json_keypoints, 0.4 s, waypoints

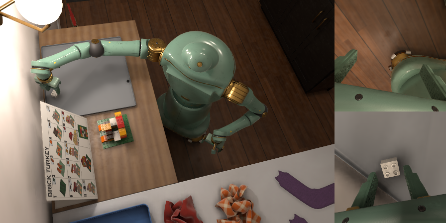R 596 -605 854, 0 0 -100, -19 98 0, 46. L 286 292 495, 1 0 -100, -1 -100 0, 110. Base. Camera 962 141 2122, -41 -12 -90, -48 87 11
{"right": {"points": [596.1, -605.0, 974.4, 602.8, -637.3, 854.4, 590.1, -572.8, 854.3]}, "left": {"points": [284.7, 291.9, 614.7, 284.9, 227.2, 494.5, 286.2, 357.2, 494.8]}, "base": [0.0, 0.0, 0.000]}

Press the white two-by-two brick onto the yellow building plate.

{"right": {"points": [598.6, -605.0, 946.4, 605.2, -637.2, 826.4, 592.4, -572.8, 826.4]}, "left": {"points": [284.6, 291.9, 614.6, 284.9, 227.2, 494.4, 286.1, 357.2, 494.8]}}
